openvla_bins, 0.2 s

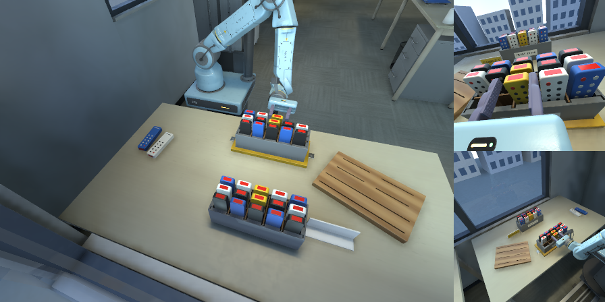R 167 -133 756, -34 72 -60, -94 -24 23, 48. Base. Camera 624, -5 -66 -75

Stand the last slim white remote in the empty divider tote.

123 115 114 134 127 125 170 128 128 128
